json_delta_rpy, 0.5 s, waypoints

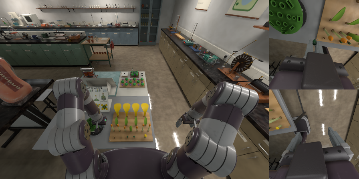R 316 -375 230, 0 0 -100, 0 -100 0, 94. L 338 259 166, 0 -1 -100, 0 -100 1, 13. Base. Camera 24 -1 896, 71 0 -70, 0 -100 0

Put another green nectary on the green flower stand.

{"right": {"position": {"x": -0.5, "y": 0.1, "z": -0.4}, "rotation": {"roll": -0.1, "pitch": 0.0, "yaw": 0.0}}, "left": {"position": {"x": 44.1, "y": 142.3, "z": -3.7}, "rotation": {"roll": 0.5, "pitch": 0.2, "yaw": -0.2}, "grip": 0.03}}
